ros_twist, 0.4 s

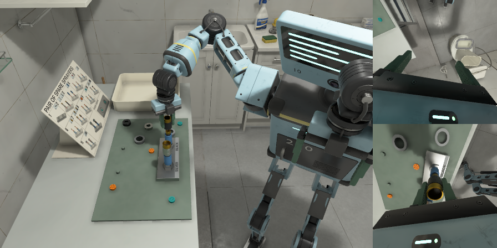R 205 -558 164, 0 0 -100, -85 53 0, 34. L 431 23 450, 0 0 -100, 0 100 0, 110. Base. Camera 931 -19 912, -65 -40 -64, -52 85 0

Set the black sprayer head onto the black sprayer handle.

right_twist: {linear: {x: 0.000, y: 0.000, z: -0.039}, angular: {x: 0.00, y: 0.00, z: 0.00}}
right_gripper: {position: 0.029}
left_twist: {linear: {x: 0.000, y: 0.000, z: 0.000}, angular: {x: 0.00, y: 0.00, z: 0.00}}
left_gripper: {position: 0.110}
cmd_vel: {linear: {x: 0.000, y: 0.000}, angular: {z: 0.000}}
